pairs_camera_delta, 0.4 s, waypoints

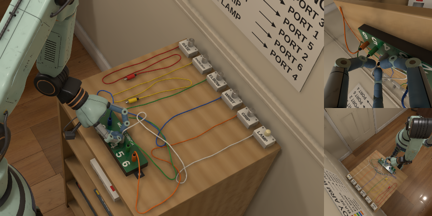R -109 76 1422, 70 61 37, 3 -55 84, 10, tips 0 -14 133, 12 7 131, -10 6 132. Base. Camera 1249, 11 -59 -80

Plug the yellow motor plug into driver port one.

position x=+1 y=-29 z=-30 rotation rx=+0.1 ry=-7.6 rz=+1.4 grip=+14 thumb thumb_x=+0 thumb_y=-6 thumb_z=+0 index index_x=+6 index_y=+3 index_z=+2 middle middle_x=-8 middle_y=+3 middle_z=+1 | base forward=+0 left=+0 turn_left=+0.0
